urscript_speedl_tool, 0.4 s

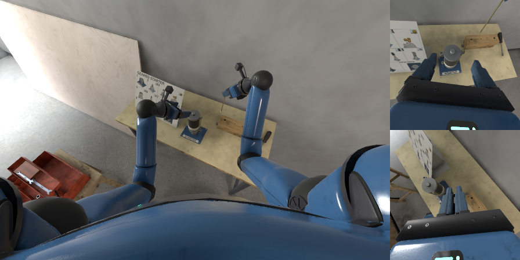R 159 525 535, -38 77 51, 80 0 60, 9. L -67 559 455, 50 67 55, 74 0 -68, 80. Base. Camera 922, 0 86 51, 100 0 0

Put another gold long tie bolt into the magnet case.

speedl(in_tool([0.132, -0.168, 0.064, 0.15, -0.02, -0.19]), a=5) # right
rq_move(255) # right
speedl(in_tool([0.000, 0.000, 0.000, 0.00, 0.00, 0.00]), a=5) # left
rq_move(38) # left
set_base([0.000, 0.000, 0.000])
